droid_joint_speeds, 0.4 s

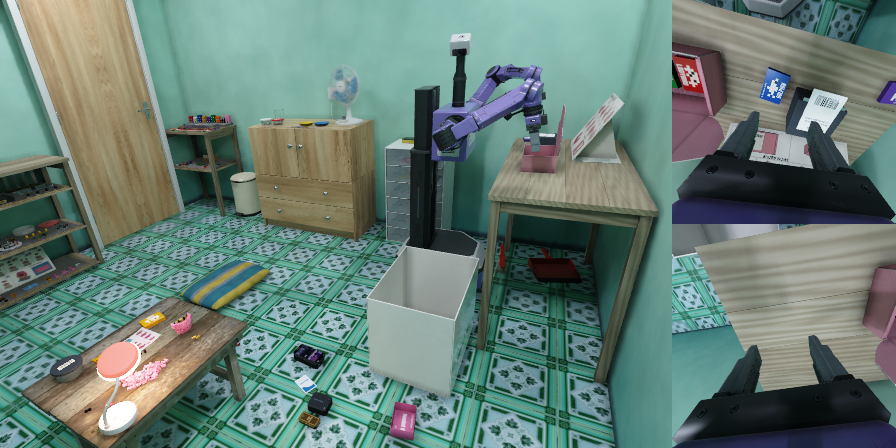R joints 149 86 60 112 -31 -134 76, 424 -420 584, 20 0 -98, 0 100 0, 67. L joints 156 47 56 118 -25 -100 89, 415 170 604, 20 0 -98, 0 100 0, 67. Torso joints 548. Base. Camera 410 -2049 950, -44 80 -40, 89 45 -7

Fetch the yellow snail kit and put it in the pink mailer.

[0.00, 0.00, 0.00, 0.00, 0.00, 0.00, 0.00, 0.29, 0.00, 0.00, 0.00, 0.00, 0.00, 0.00, 0.00, 0.29, 0.000, -0.052, 0.005, -0.563]
